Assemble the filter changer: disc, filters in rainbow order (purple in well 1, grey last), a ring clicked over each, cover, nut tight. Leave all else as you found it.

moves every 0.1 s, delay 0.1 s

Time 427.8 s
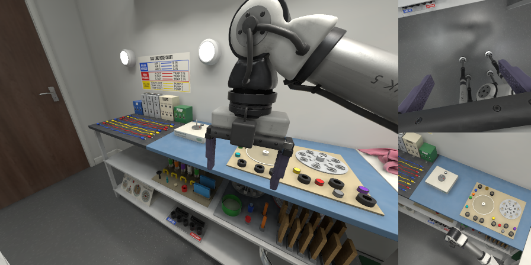C523 R518545298500600500590501455110e577532246 E526523

hold
R500499500
R500495500e500495500
R500491500e500490500
R500486500e500485500
R500482500e500482500
R500477500e500478500
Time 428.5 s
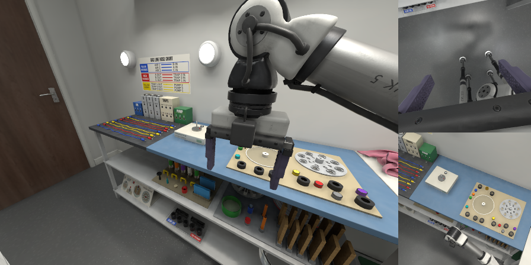C523 R518545298500600500590501455110e577532246 E526523

R500473500e499476501
R500473500e499476501
R500476500e499477500
R500478500e500478500
R500479500e500478500
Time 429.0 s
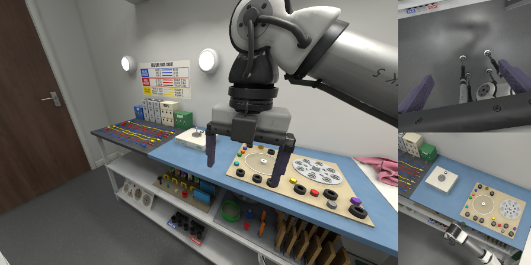C523 R518544298500600500590501455110e577531247 E526523

R500478500e500478500
R500479500e500478500
R500478500e500478500
R500479500e500478500
R500477500e500478500
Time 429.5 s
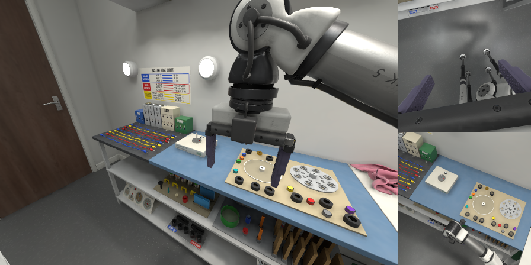C523 R518544298500600500590501455110e577531247 E526523

R500478500e500478500
R500477500e500478500
R500479500e500478500
R500478500e500478500
R500479500e500478500
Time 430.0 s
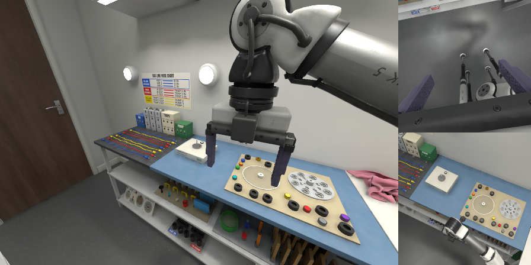C523 R518543298500600500590501455110e577531247 E526523

R500478500e500478500
R500478500e500478500
R500478500e500478500
R500479500e500478500
R500479500e500478500
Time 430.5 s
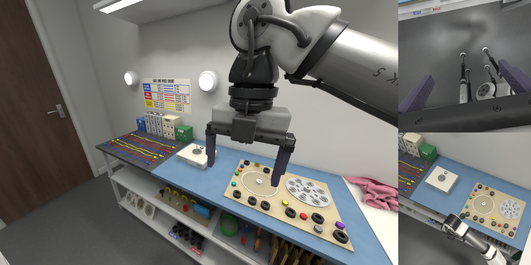C523 R518543298500600500590501455110e577531247 E526523

R500478500e500478500
R500478500e500478500
R500478500e500478500
R500480500e501479500
R500482500e502480499
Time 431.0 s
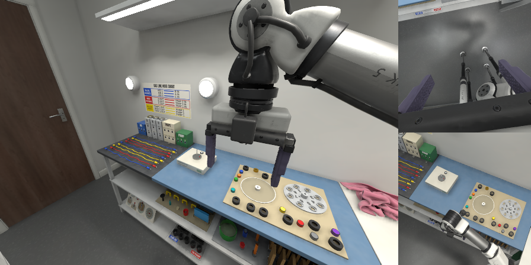C523 R518544298500600500590501455110e577531247 E526523

R500487500e502483499
R500492500e501489499
hold
hold
hold
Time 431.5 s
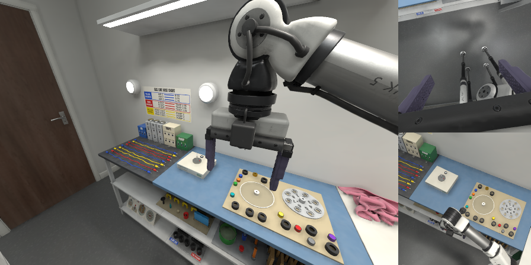C523 R518546298500600500589501455110e577532246 E526523

E490510
R500499500 E465533
E433563
E407587
E401593
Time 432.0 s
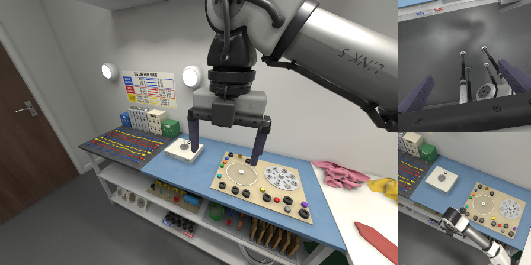C532 R506542301500600500595501469110e573528259 E518531

E417578
hold
hold
hold
hold
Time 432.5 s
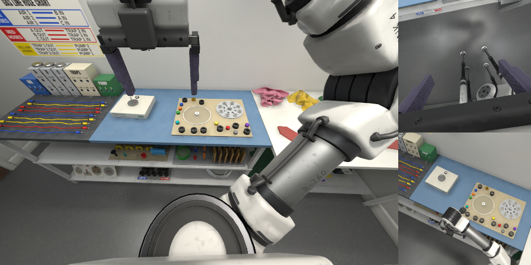C550 R480534303499600500600501503110e557520286 E498550

hold
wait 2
B502501500
B509503499
B521507498
B535511497
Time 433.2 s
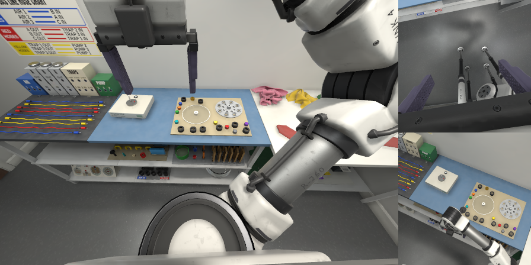C550 R479533303499600500600501504110e556520286 E498550

B547515496
B556518495
B562520495
B564521495
B564520495
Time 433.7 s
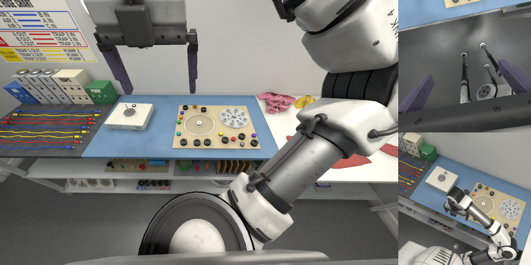C550 R479533303499600500600501503110e557520283 E498550

B560519495
B554517495
B544515496
B533511497
B520507499
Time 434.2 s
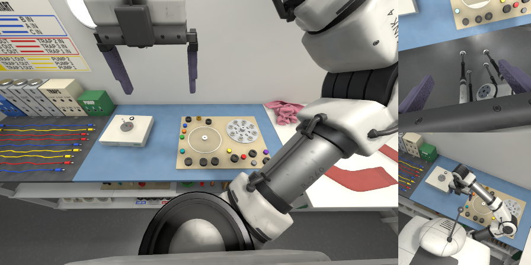C550 R479534303500600500600500503110e557520284 E498550

hold
hold
hold
hold
hold
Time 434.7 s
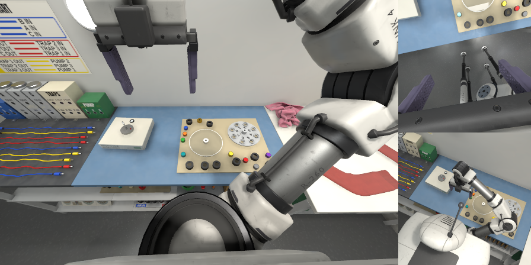C550 R479533303499600500600501504110e556520286 E498550

hold
hold
hold
hold
R502503503500503500500
R504506506500506500500
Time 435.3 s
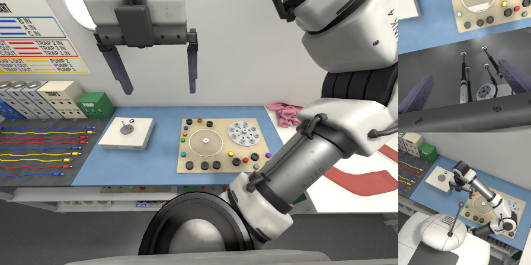C550 R479533303499600500600501503110e556520286 E498550

R508512512500511500500
R511516517500515500500
R513519520500518500500
R514519520500519500500e510503487
R514519521500520500500
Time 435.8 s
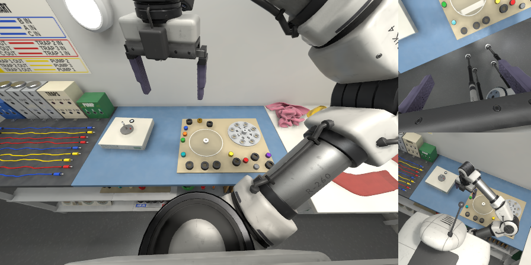C550 R484541311500600500598500480110e560522283 E498550

R515519520500520500500
R515520520500520500500e508507495
R515520520500519500500e509514504
R515520521501519500500e508514504
R515519520501519500500
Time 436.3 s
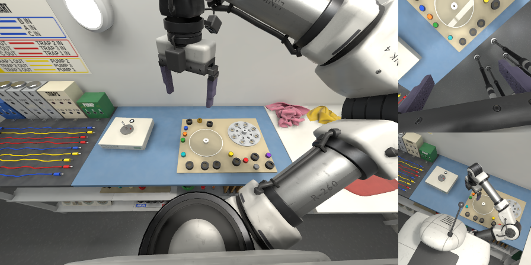C550 R492551321499600500585500448110e565525280 E498550

R516519519500520499500
R516519519500519499500
R516520520500519500500
R516520520501519500500
R517519519501520500500
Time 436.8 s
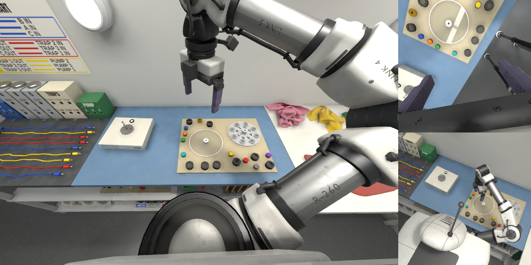C550 R500561331500600500563500422110e568528278 E498550

R517519518501519500500e507515504
R518520518500519500500e508518506
R518520519500519500500
R518520518500520499500
R518519517500519500500
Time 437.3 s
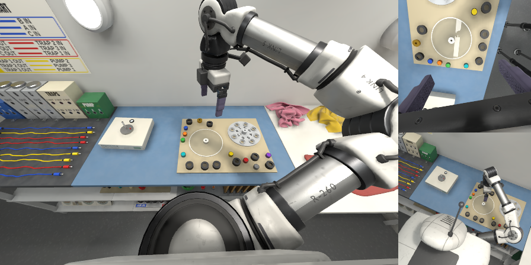C550 R509571341500600500533500405110e571534278 E498550

R519519517500519500500
R520519518501519500500
R521520517501520499500
R521520516500519500500
R522519516500519500500e506516504
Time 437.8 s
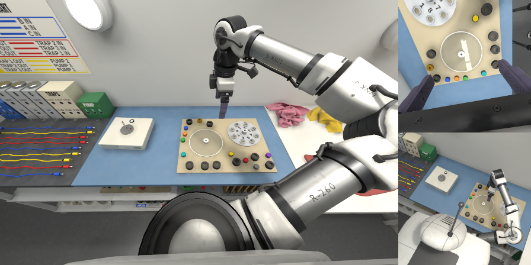C550 R519581349500600500499500400110e572535278 E498550

R522519516500519500500e508521505
R523520515501520499500e506517503
R525520514501519499500e504509499
R526520513500519500500
R526519513500519500500
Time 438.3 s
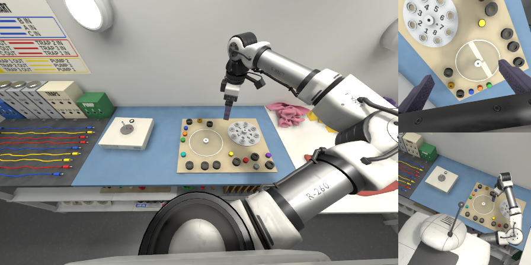C550 R531591357500600500466500406110e575543279 E498550

R527520513500520500500
R527520513501519499460
R528521512500519500460
R528522512500519500460
R527524512500520500500
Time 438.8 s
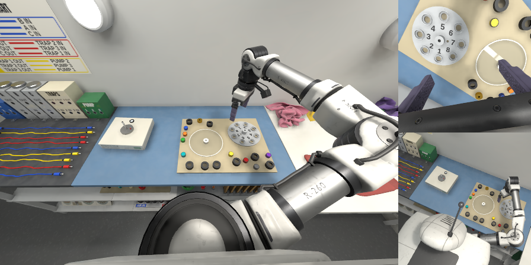C550 R544601364499600499436499423110e576546279 E498550

R527525513501519499460
R527527513501519499472
R527531512500519499500
R523539511500517500500
R518546508500513500500
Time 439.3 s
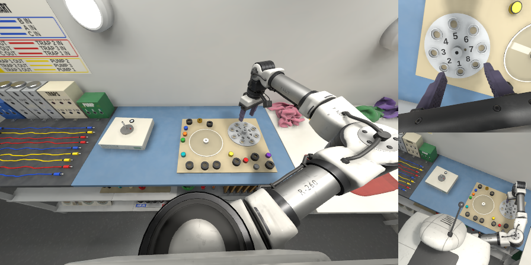C550 R558615370500600499414500449064e577553281 E498550

R510546505
R504541502
R500530500501500500500
R500519499
R500509499
